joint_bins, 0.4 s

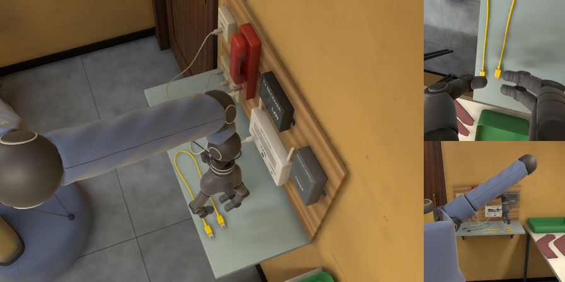R joints 23 124 -47 110 -71 20 114, 310 -855 66, -15 -6 -99, 92 -37 -12, 25, tips 0 -25 159, 15 23 160, -15 23 160. Torso joints 567. Base. Camera -102 -1177 1238, 41 34 -85, 64 -77 0

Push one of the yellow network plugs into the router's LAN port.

128 127 127 128 129 126 129 42 128 128 128 128 128 128 128 128 128 128 128 128 128
